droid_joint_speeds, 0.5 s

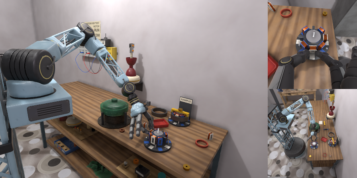R joints -50 71 -48 121 41 10 151, 609 -102 68, 14 -62 -77, -97 -22 1, 16, tips 0 -20 176, 30 124 157, 0 18 178, -30 124 157. Torso joints 632. Base. Camera 12 -741 583, 57 77 -29, 81 -59 3

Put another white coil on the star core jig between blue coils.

[0.04, -0.27, 0.08, -0.01, -0.09, 0.05, -0.20, 0.88, 0.000, -0.004, 0.001, 0.000, 0.000, 0.000, 0.000, 0.004, 0.000, 0.000, 0.000, 0.000, 0.000, 0.000, 0.000, 0.000]
